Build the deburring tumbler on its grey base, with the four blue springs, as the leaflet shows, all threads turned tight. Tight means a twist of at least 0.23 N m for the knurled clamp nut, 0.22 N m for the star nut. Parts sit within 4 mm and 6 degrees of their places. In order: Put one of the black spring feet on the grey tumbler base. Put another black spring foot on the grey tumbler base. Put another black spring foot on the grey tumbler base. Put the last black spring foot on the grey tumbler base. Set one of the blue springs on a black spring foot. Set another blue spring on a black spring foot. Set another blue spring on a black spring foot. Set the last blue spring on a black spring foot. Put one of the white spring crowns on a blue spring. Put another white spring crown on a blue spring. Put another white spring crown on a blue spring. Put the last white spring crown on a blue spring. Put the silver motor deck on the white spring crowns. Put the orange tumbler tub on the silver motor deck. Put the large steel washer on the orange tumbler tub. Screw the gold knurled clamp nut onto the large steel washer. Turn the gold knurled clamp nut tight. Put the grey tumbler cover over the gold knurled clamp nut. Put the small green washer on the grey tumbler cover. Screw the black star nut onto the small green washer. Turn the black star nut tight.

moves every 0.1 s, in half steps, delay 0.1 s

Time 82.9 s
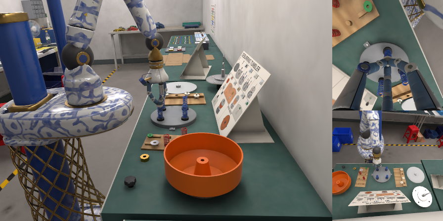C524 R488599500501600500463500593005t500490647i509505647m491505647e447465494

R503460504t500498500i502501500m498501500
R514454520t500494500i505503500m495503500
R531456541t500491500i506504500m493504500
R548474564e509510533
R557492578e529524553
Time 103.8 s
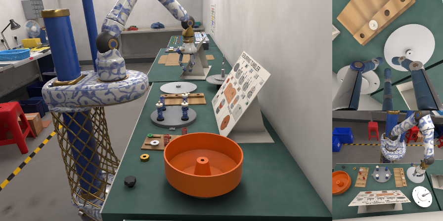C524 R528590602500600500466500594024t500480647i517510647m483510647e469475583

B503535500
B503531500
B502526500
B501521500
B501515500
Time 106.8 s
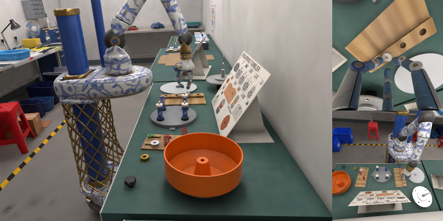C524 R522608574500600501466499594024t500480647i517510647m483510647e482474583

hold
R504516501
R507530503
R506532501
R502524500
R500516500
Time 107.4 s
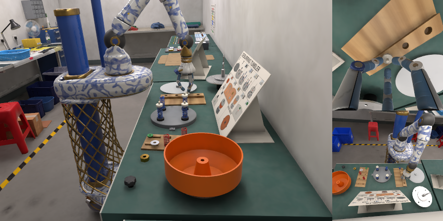C524 R523613575500600500466499594024t500480647i517510647m483510647e486477583

R500510500
R500504500
hold
hold
Rt500506500i495497500m505497500
hold
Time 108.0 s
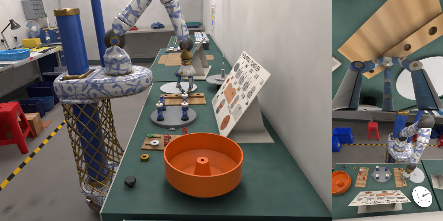C524 R523615575500600501466499594024t500480647i517510647m483510647e488479582

Rt500506500i495497500m505497500
Rt500506499i495497499m505497499
Rt500506500i495497500m505497500
Rt500505500i495497500m505497500
Rt500499500i497499500m504497500
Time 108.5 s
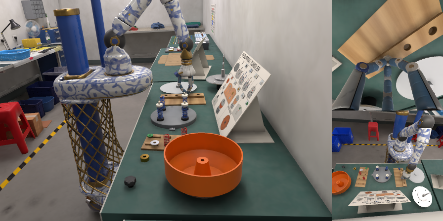C524 R523615575500600501466499594007t500489647i510506647m490506647e488479582

Rt500503499i497498499m502499499
Rt500507497i493496496m506497496
Rt500510495i489494493m509495493
R500496500t500508496i491495494m508495495
R500490500
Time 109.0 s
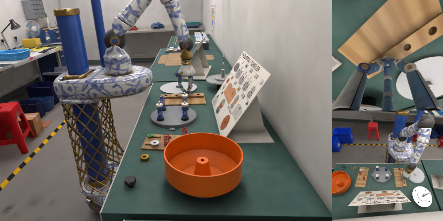C524 R523615575500600501466499594003t500490647i509505647m492505647e488479582

R500478500
R500466500
R489454488
R472446465500502500500i491494495m508495495e451464490
R460448443500504500500t500508496m509494494
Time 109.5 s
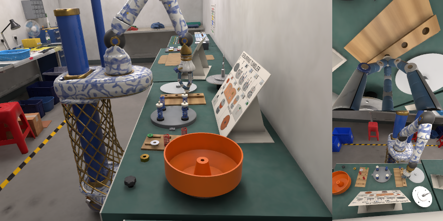C524 R523608574500600500466500594003t500491647i509505647m492505646e483474582

R451456432500506502500t500509496i489493494m510494494
R448464427500506502500t500509495i488493493m511493494
R448468427498506502500
R446472425498506502500
R446474425500506500500
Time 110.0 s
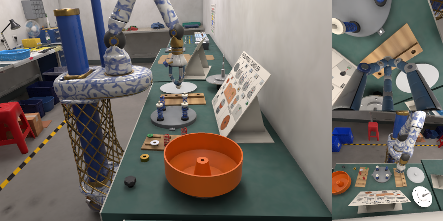C524 R510596556500600501470499596003t500491647i509505647m492505646e468465574

R447476423500506500500
R448478425498506502500
R451484432
R460492443498504500500
R471498457
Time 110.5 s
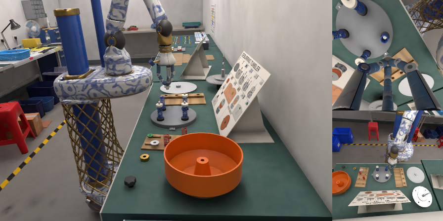C524 R495590535500600501475499597003t500491646i509505647m492505647e458461566

R482504473
R491506486
R496502493
hold
R500500500
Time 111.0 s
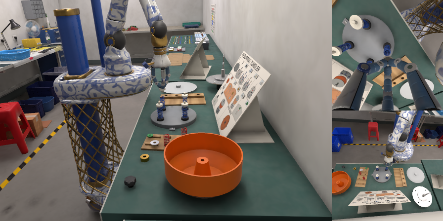C524 R490590528500600500477500597003t500491646i509505647m492505647e457462564

hold
R500504500
R498512498
R497520496
R499522496
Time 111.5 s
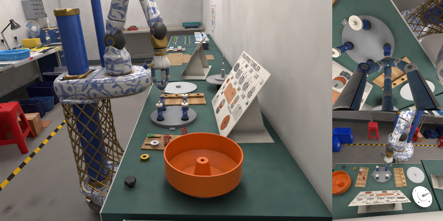C524 R490592528500600500477500597003t500491646i509505647m492505647e459462563

R500518498
R500512500
R500508500500500500500t500509496i489492493e515506501
R500508500
R500510500
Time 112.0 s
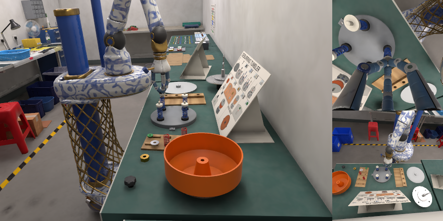C524 R490596528500600500477500597003t500491647i509505647m493505646e463464561

R500516500
R500518502m509494495
R503518504t500510495i487494493m509494495e509508484
R505518503e507508484
Rm510494493
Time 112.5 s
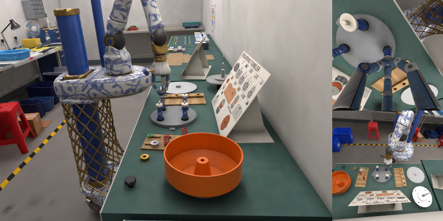C524 R490599528500600500477500597003t500491647i510504647m494504646e465465560

hold
hold
R496500499
R493500497
R495500497
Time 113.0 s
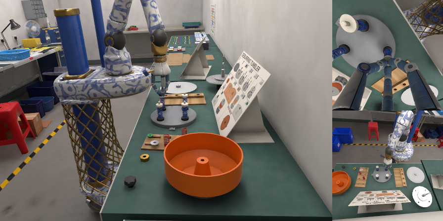C524 R490599527500600500477500597003t500491647i510505647m494505646e465465559

hold
hold
R500500500500498500500t500507497i491494495m508495495
R500500500500494500500t500502499i497498498m503498498
R500498500t500499500i501500500m499500500e493498493
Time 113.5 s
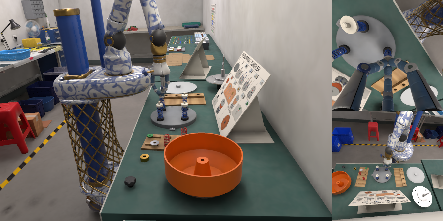C524 R489599527500600500475500597003t500491647i510505647m493505646e464465559

R500492500t500499500i501501500m499501500e489496496
R500476500t500498500i501501500m498501500e477490509
R505460503t500498500i502501500m498501500
R520452518t500494500i504503500m495503500
R540452537t500490499i508505499m490505500
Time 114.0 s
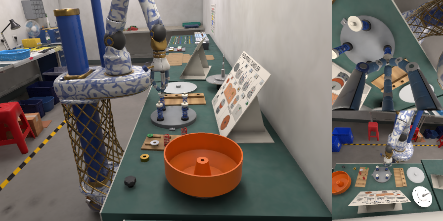C524 R490592528500600500474500597009t500487647i512506647m491506646e459463560

R560458553t500487499i510507499m487507500
R572464561502502500500i508505500
R577468566
R577468568500502500500
R578470570500502500500
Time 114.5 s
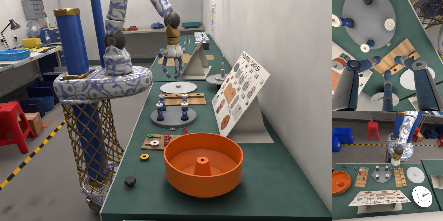C524 R508582543500600500475500597036t500474646i522513647m478513646e456461568

R577472568502502500500
R577474568502502500500
R577474568502502500500
R578476570
R577478568500502498500
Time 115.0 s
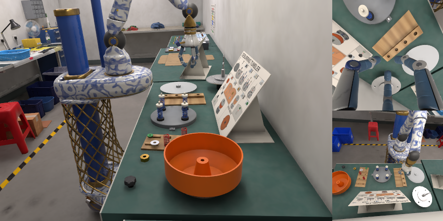C524 R529574562499600500477500597037t500474646i523513647m477514646e463463574

R579478567500504498500
R580478569
R578480570
R578482570502502498500e550532533
R580482569
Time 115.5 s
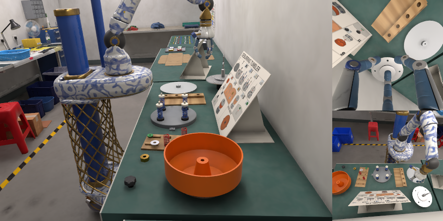C524 R550568581499600500479500598037t500474646i523513647m477514646e476470580

R580484571
R580488569500502498500
R580492569
R567498560502502498500
R552504546
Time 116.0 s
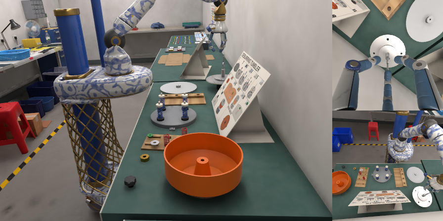C524 R572565601499600500481500598037t500474646i523513647m477514646e492483589

R535510530
R520514516
hold
R502502500
R500500500500500500500
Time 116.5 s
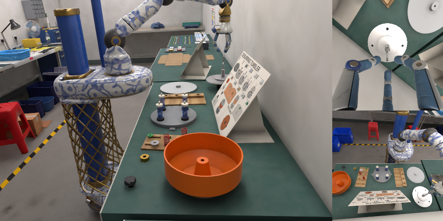C524 R578567606500600500481500598037t500474646i523513647m477514646e499493593

R500500500
hold
R500502498
R502516500
R502536502
R500564502
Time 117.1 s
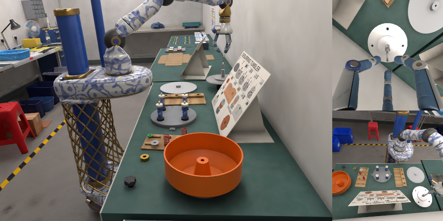C524 R579569606500600500481500598037t500474646i523513647m477514646e499494593

R500586502
R500596500
R500592500
R498566500
R498538498
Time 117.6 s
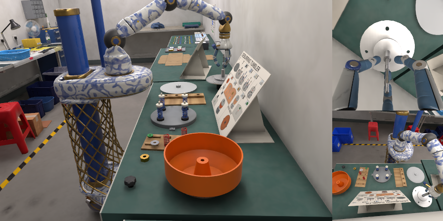C524 R579591607499600500481500598037t500474646i523513647m477514646e503501594

R500516498
R500508500
R500504500
R500502500
hold
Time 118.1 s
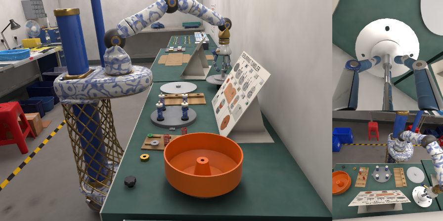C524 R579597607500600500481500598037t500474646i523513647m477514646e505503594

hold
Rt500502500i497499500m501499500
Rt500504500i495497500m503498500
hold
Rt500504501i495497500m503498501
Rt500504501i495497500m503498501
Rt500505500i495497500m504498500
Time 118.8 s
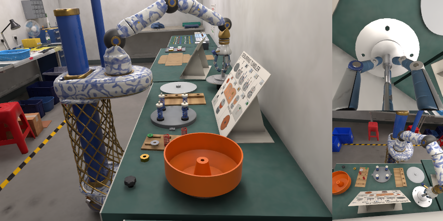C524 R579597607500600500481500598027t500478647i517510647m480512647e505503594

Rt500506500i495497500m505497500
Rt500506500i497499500m505497500
Rt500500499i500500499m505497500
Rt500506497i492495496m506496497
Rt500516492i480488488m518489489
Rt500526486i470483478m527484479
